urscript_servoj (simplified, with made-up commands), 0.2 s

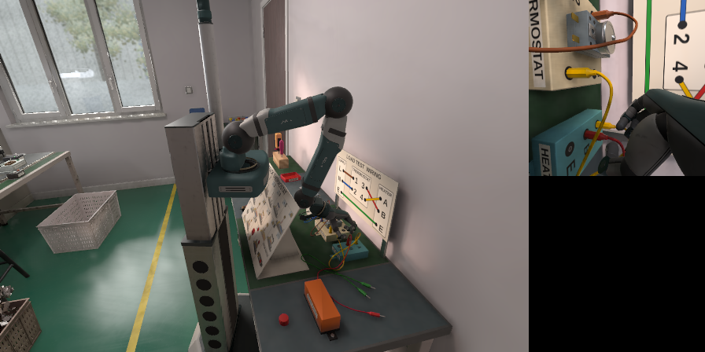R joints 1 65 136 -78 -54, 469 -26 875, 47 -50 -73, 77 63 6, 13, tips 17 28 106, 18 66 108, 6 45 79. Torso joints 782. Base. Camera 234 -839 1491, -10 91 -40, 100 9 -4
servoj([0.0200, 1.1347, 2.3743, -1.3613, -0.9421])
rq_move(221)
set_thumb([0.017, 0.028, 0.106])
set_index([0.018, 0.066, 0.108])
set_middle([0.006, 0.045, 0.079])
set_torso([0.782])
set_base([0.000, 0.000, 0.0000])

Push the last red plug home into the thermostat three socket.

servoj([0.0410, 0.9744, 2.4503, -1.2373, -0.8913])
rq_move(223)
set_thumb([0.017, 0.027, 0.106])
set_index([0.018, 0.067, 0.108])
set_middle([0.006, 0.043, 0.076])
set_base([0.000, 0.000, -0.0002])
